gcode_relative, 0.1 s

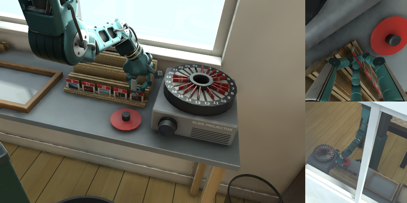R 396 89 53, 0 0 -100, -87 49 0, 0, tips 0 -6 152, 9 5 152, -6 3 152. Base. Camera -99 -412 591, 59 50 -63, 69 -72 7

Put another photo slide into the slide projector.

G91 G1 X-0.1 Y0.0 Z2.4 A0.0 B0.0 C0.0 S26.1
